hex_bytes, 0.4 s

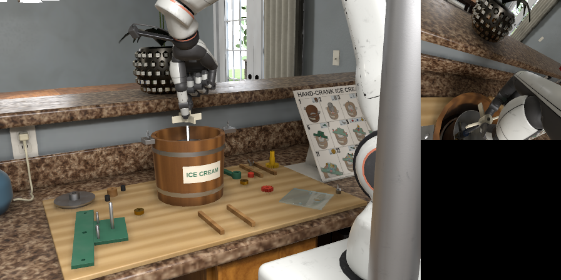R -67 180 1090, 0 100 0, 17 0 98, 6, tips 22 47 176, 23 83 178, 9 64 89, -15 60 80, -31 59 72. Base. Camera 430, -1 24 97, 100 3 0

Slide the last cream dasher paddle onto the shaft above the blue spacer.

8027F78758057F8783FFF800800800800800800800800800800800800800800800800800800
